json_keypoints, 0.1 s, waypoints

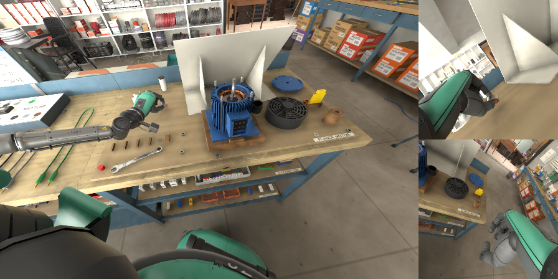R 381 -332 275, 1 1 -100, 99 17 1, 11, tips 18 29 106, 17 66 108, 7 43 74, -10 40 66, -22 39 60. L 531 422 47, 72 7 -69, -69 -6 -72, 0, tips 15 -38 124, 16 -58 125, 7 -45 62, -10 -42 56, -22 -42 51. Base. Head 21 43. Camera 139 30 412, 58 26 -77, 36 -93 -5
{"right": {"points": [380.6, -332.6, 395.5, 366.1, -334.5, 275.4, 396.5, -329.3, 275.6], "thumb": [17.6, 28.7, 106.1], "index": [17.3, 66.1, 108.0], "middle": [6.6, 43.1, 73.9], "ring": [-10.1, 40.4, 65.9], "little": [-21.6, 39.1, 59.6]}, "left": {"points": [444.9, 413.6, 129.8, 524.2, 421.3, 39.5, 538.0, 422.5, 53.9], "thumb": [15.3, -38.1, 124.4], "index": [15.9, -57.9, 125.1], "middle": [6.8, -45.2, 62.1], "ring": [-10.5, -42.5, 55.9], "little": [-22.0, -41.6, 51.2]}, "base": [0.0, 0.0, 0.000], "head": [0.369, 0.749]}

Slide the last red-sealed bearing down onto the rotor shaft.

{"right": {"points": [380.7, -332.9, 395.3, 365.7, -334.9, 275.2, 397.1, -329.5, 275.4], "thumb": [17.6, 27.9, 106.3], "index": [17.2, 65.6, 107.4], "middle": [6.6, 43.4, 72.7], "little": [-21.1, 39.1, 59.1]}, "left": {"points": [445.7, 413.0, 130.6, 524.3, 421.8, 39.8, 538.2, 423.0, 54.2], "thumb": [16.4, -52.0, 119.4], "index": [18.1, -44.2, 120.1], "ring": [-10.7, -42.7, 55.5], "little": [-21.4, -41.0, 51.4]}, "base": [-0.2, 0.3, 0.000]}
